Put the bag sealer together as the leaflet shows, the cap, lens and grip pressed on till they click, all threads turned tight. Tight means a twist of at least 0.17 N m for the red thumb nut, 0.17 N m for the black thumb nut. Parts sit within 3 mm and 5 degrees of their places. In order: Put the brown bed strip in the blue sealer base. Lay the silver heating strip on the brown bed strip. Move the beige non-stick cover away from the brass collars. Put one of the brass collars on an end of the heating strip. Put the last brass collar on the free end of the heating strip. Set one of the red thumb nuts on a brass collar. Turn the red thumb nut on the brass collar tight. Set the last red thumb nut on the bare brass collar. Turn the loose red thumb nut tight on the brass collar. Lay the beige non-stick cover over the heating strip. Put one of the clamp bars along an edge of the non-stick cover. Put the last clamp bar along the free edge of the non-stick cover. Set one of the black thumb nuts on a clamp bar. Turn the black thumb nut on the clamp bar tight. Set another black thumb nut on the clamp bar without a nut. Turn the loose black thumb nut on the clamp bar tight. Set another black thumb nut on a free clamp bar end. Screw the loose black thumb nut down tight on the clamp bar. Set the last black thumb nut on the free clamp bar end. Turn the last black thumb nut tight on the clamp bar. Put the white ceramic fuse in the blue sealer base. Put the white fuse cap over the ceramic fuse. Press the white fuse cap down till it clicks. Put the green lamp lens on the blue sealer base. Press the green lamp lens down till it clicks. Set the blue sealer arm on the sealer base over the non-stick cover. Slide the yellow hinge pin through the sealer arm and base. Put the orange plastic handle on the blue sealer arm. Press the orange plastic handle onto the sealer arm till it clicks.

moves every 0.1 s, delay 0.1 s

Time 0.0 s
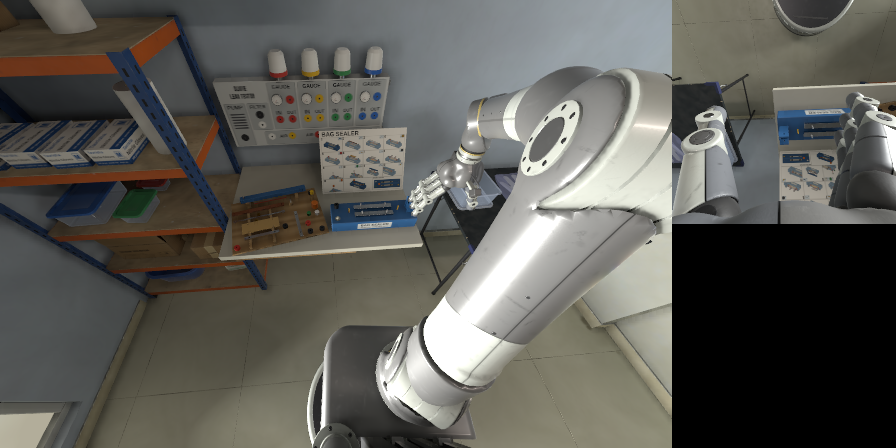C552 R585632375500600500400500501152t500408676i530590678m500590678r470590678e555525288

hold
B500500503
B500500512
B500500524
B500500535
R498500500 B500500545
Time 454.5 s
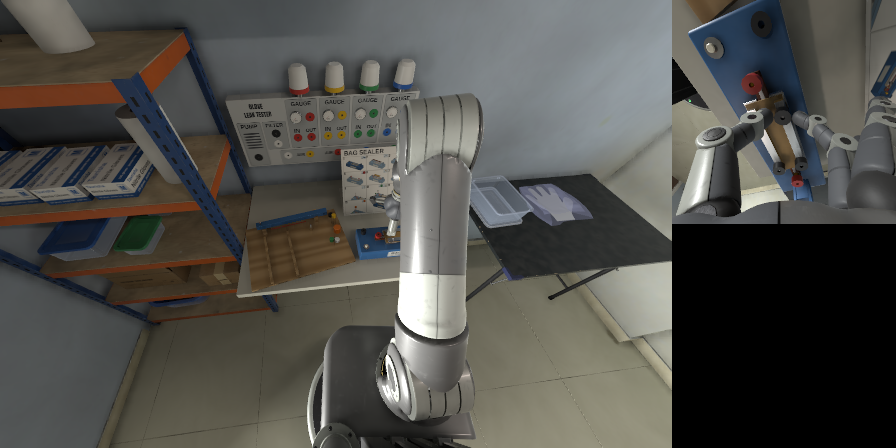C552 R556683390500600500504500600026t500473675i530613667m500522678r470613667e539543323

R500500500500447500500t500499500i500507494
R500500500500447500500t500503500i500511491m500497500r500511490
R501500500500447500500t500504500
R501500500500454500500
R500500500500492500500t500499500m500499500
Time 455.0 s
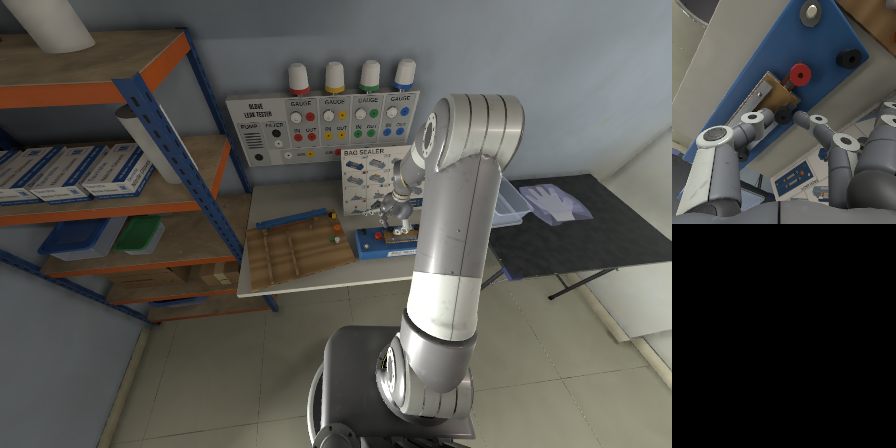C552 R556683390500600500416500555023t500475675i530624658m500521678r470618662e548542322

R499500500500533500500t500503499i500499501m500493498r500505496
R499500500500551500500t500508497i500496504m500485494r500501499
R500500500500553500500t500514495i500492507m500479491r500497503
R500499500500553500500i500491507m500481492r500493506
R500499500500553500500i500492506r500493505
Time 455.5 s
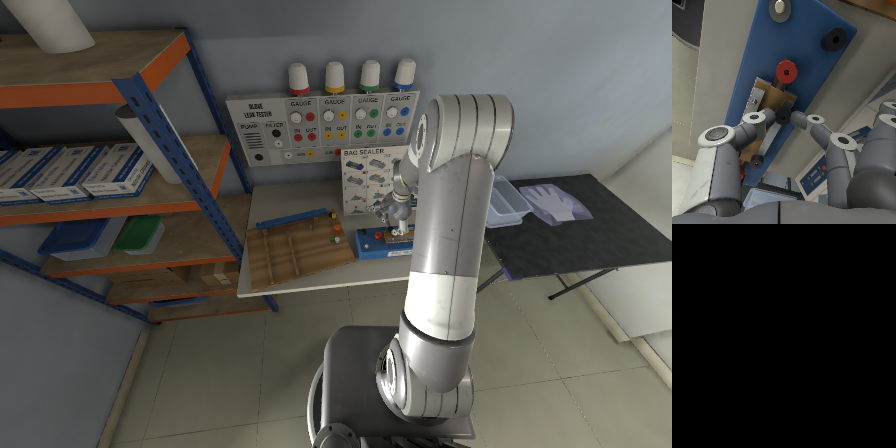C552 R556683390500600500469500595018t500477675i530619662m500518677r470617664e540543323

R500499500500552500500i500492506r500493505
R500499500500552500500t500509497m500486495r500498502e478503502
R499499500501552500500t500503499i500501500m500495498r500505497
R499499500501548500500t500499500i500504497m500501500r500507495
R499499500500529500500t500498500m500502500
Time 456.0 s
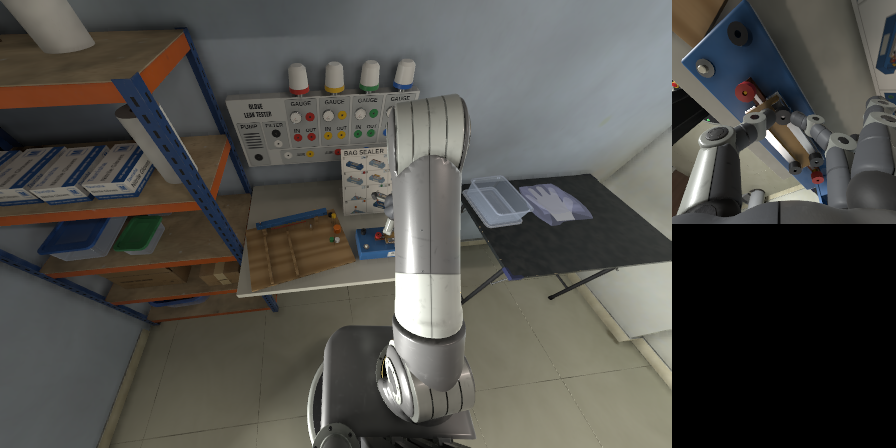C552 R556683390500600500564500576019t500477675i530613667m500519677r470612668e529545325

R500500500500510500500t500497500i500503497m500502500
Ri500504497
Rt500498500
R500500500
Rt500501500i500501499m500500499
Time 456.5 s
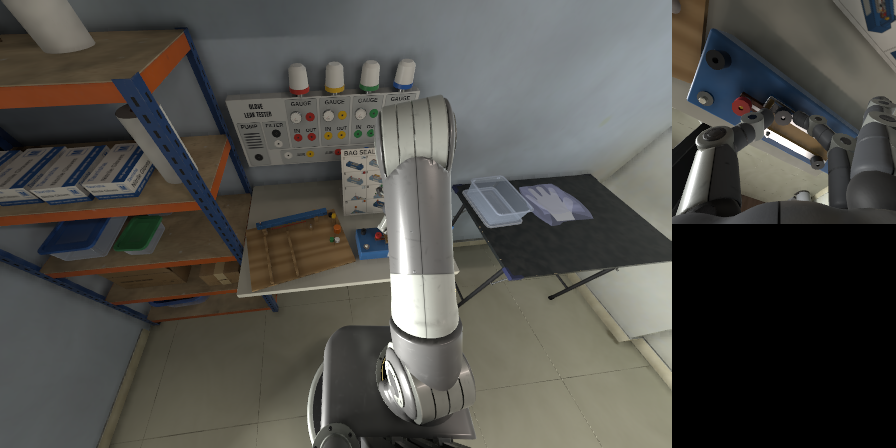C552 R556683390500600500577500564025t500474675i530615665m500522677r470614666e528545325

R500500500500487500500t500501500i500501499m500502500r500502499
R500500500500466500500t500499500i500504496m500503500r500505496
R500500499499452500500i500507494m500503501r500507494
R500499499499448500500t500498501i500507494r500507494
R500499500500448500500m500502501r500505495
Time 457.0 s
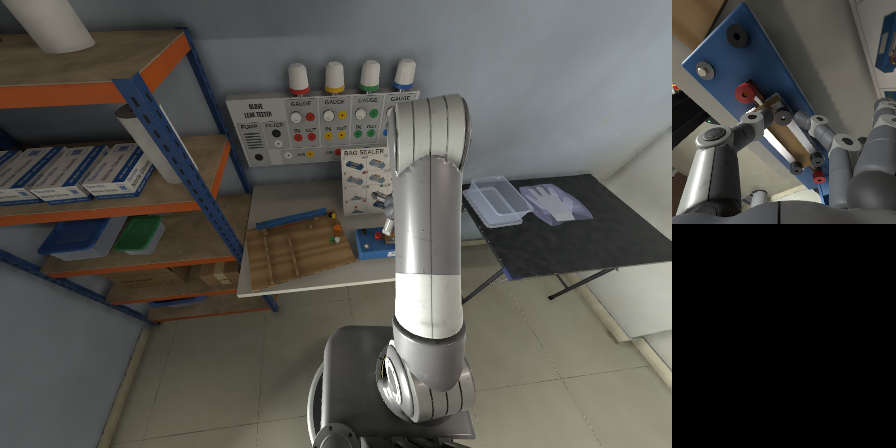C552 R556683390500600500531500595028t500473675i530620660m500525677r470619662e535543324

R500500500500448500500i500503498r500504497
R501500500500448500500
R501500500500448500500
R500500500500448500500t500505500m500495500r500501499
R500500500499448500500e515500499
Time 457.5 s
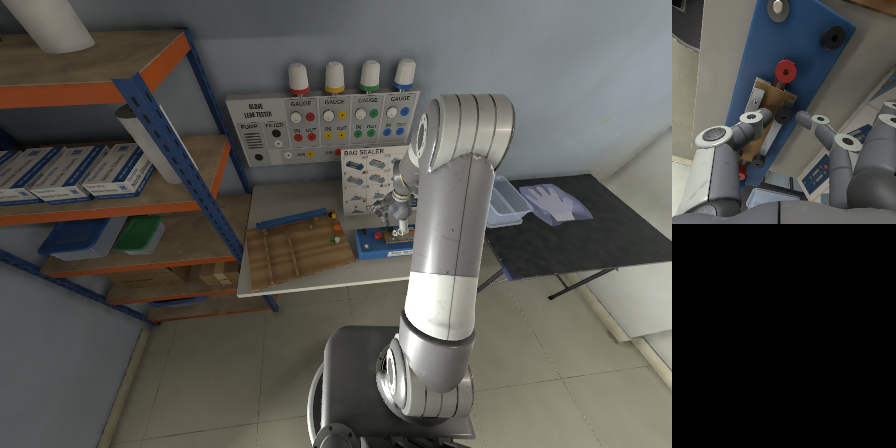C552 R556683390501600500435500576030t500472676i530623658m500526678r470624657e546542322

R500500500499473500500t500505500i500502498m500495500
R500500500500517500500t500503499i500501499m500496499r500499501
R499500500501545500500t500507497i500499501m500489496r500495504
R499500500500553500500t500512496i500496504m500482493r500493506
R500500500500554500500t500514495i500492506m500480492r500493506
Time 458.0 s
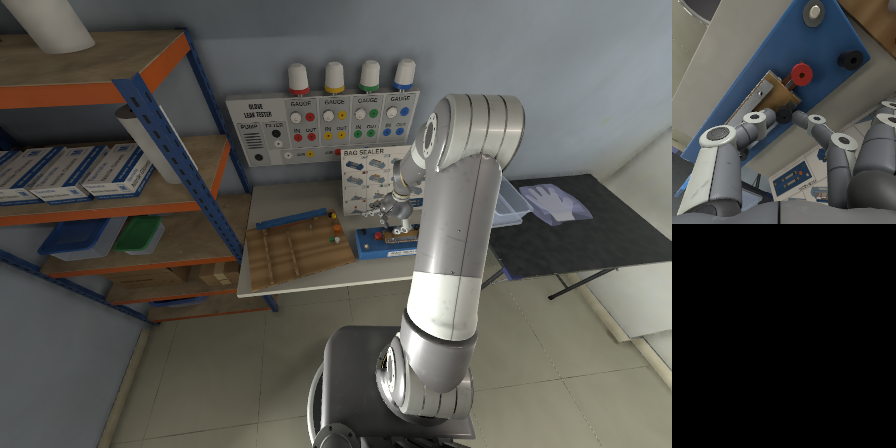C552 R556683390501600500442500582019t500477675i530621660m500519677r470622659e543542323

R500500500500554500500t500514495i500491507m500480492r500492506
R499499500501554500500i500492506r500492506
R499499500501553500500i500492505m500481492r500492506
R499500500500553500500t500507498i500498501m500490497r500499501e477505503
R499500501500553500500t500499500i500505497m500499500r500505497
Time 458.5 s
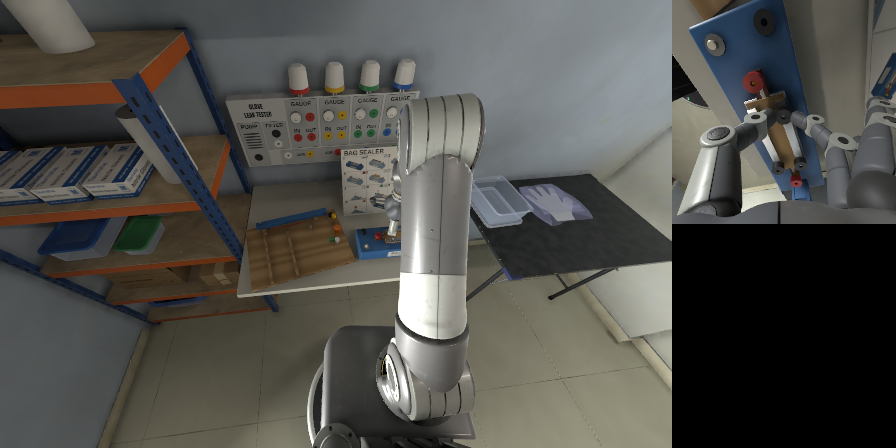C552 R556683390500600500542500591017t500478675i530609669m500519677r470611668e532544324

R499499501t500498500m500501500
R500500500500484500500t500497500m500502500
R501500500500455500500t500497500m500503500
R501500500500447500500t500497500
R500500500500446500500
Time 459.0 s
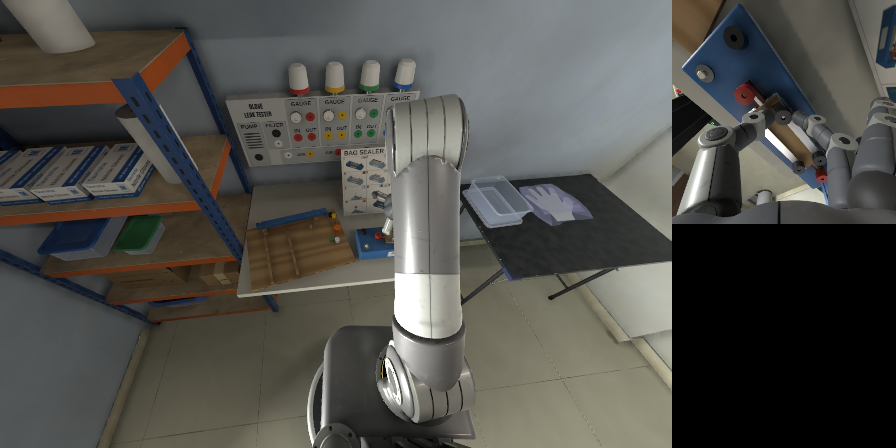C552 R556683390500600500535500594025t500474676i530615665m500522678r470616664e535543324

R500500500500446500500m500502499
R500499500500446500500i500505496m500502500r500504496
R500499500500447500500t500499500i500507494m500502500r500506495
R500500500499447500500t500504500i500509492m500496500r500508493
R500501500499447500500
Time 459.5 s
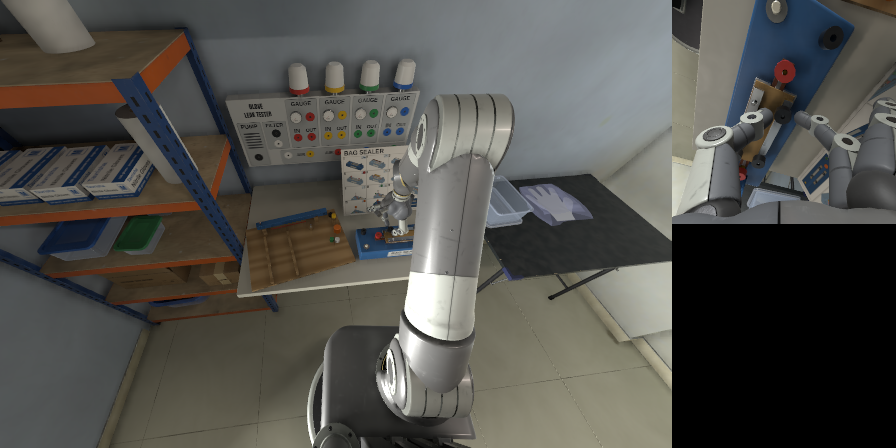C552 R556682390501600500436500577029t500473676i530620661m500525678r470621660e546542323

R500500500500472500500t500504500
R500500499500516500500t500501500i500501499r500501499
R500500500500544500500t500505498i500496503m500492497r500496503e482500502
R500500500500552500500t500510496i500493506m500484494r500493506
R500500500500553500500t500513495i500492506m500481492r500493506
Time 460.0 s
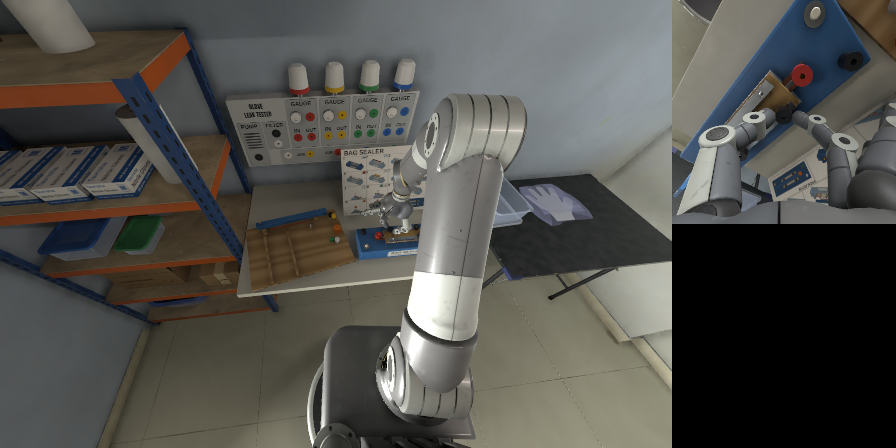C552 R556683390501600500441501581020t500476675i530622659m500520677r470622659e543542323

R500499500501553500500i500492506r500492506
R500499500501552500500t500513496i500492506m500481493r500492506
R499499500500552500500i500492505r500492506
R499499500500553500500t500507498i500498501m500490497r500499501
R499500500500553500500t500499500i500504497m500499500r500505497
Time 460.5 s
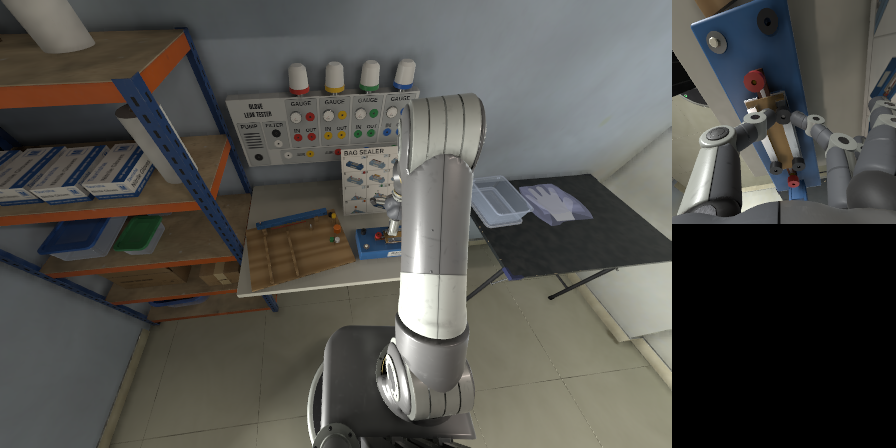C552 R556683390500600500539500592018t500477675i530610668m500519677r470611668e532544324

R499500501500540500500t500498500i500506496m500501500
R500500500500518500500t500497500m500502499
Rr500501499
hold
Ri500501499m500502500
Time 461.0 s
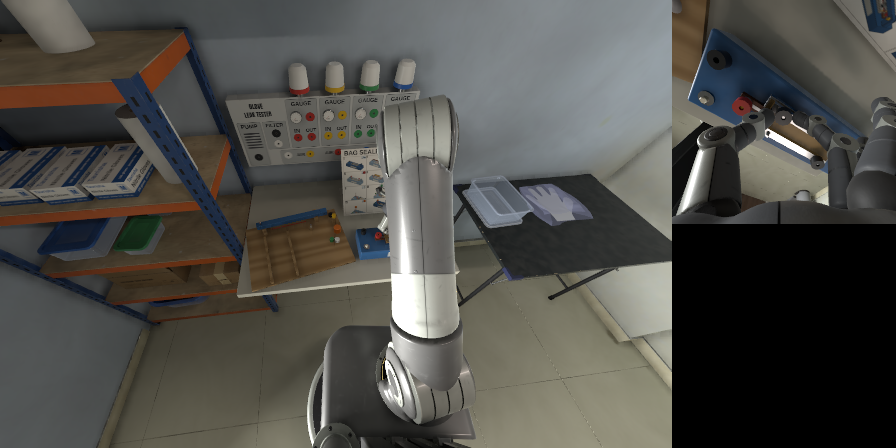C552 R556682390500600500577500564024t500474675i530615664m500522677r470616664e529545325

R500501500500489500500t500499500i500505496m500503501r500504496
R500500500500470500500t500498500i500507495r500506495
R501499500500458500500m500502501r500507494
R501500500500455500500i500504497m500502500e513497498
R500501500500462500500i500502498
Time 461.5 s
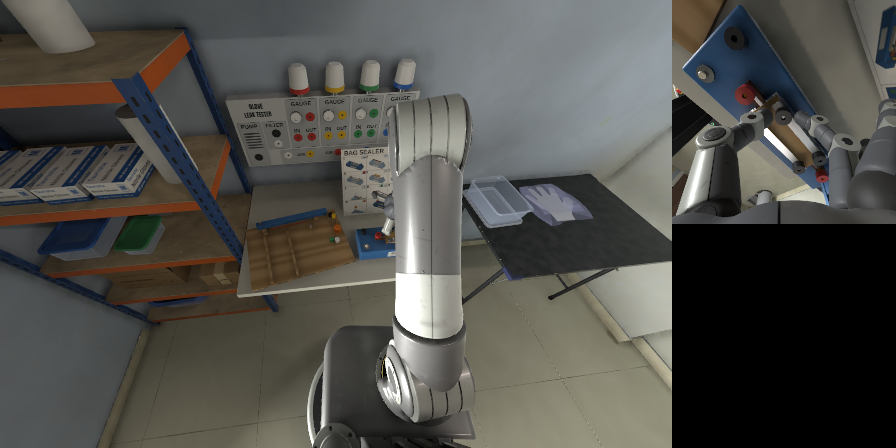C552 R556682390500600500538500593029t500472676i530622659m500525678r470622659e534543324

R500502500500475500500m500501500
R501502500500487500500t500504500i500502499m500496500r500501499
hold
Rt500504500m500496500
Rt500504500m500496500
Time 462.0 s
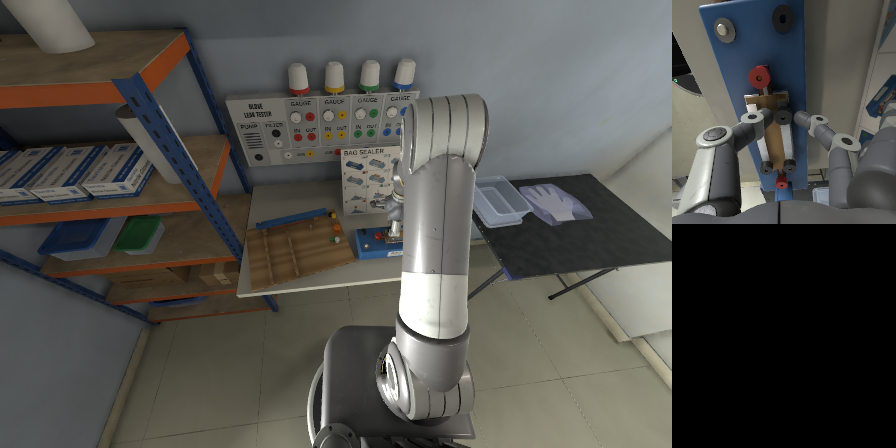C552 R556683390500600500505500600024t500475676i530625657m500523678r470624657e537543324

Rt500501500m500499500
Rt500509497i500497503m500487495r500497503
Rt500519492i500493506m500472487r500493506
Ri500493506r500493506
R500499500t500519492i500492506m500473488r500492506
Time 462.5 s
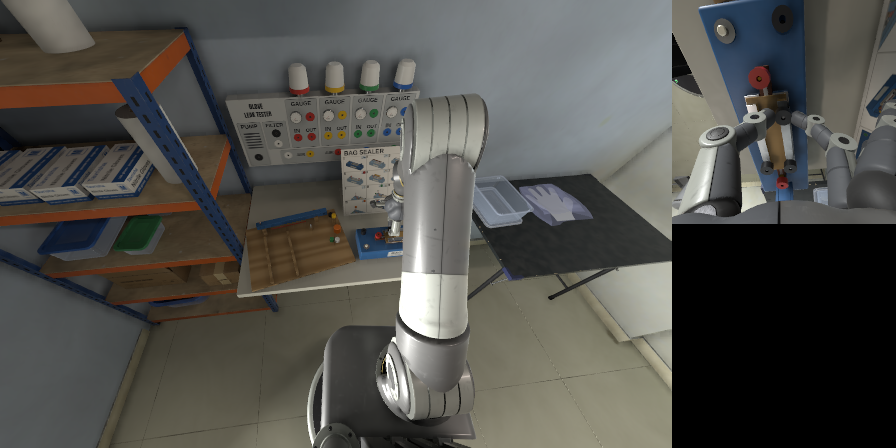C552 R556683390500600500505500600017t500477675i530621661m500518677r470620661e537543324

Rt500522491i500492506m500469485r500492506
R500499500500504500500t500525489i500492506m500465482r500492506
R500499500500511500500t500528487i500492505m500461478r500492505
R500499500500515500500t500530485i500492505m500458475r500492505
R500499500500516500500i500492505r500492505
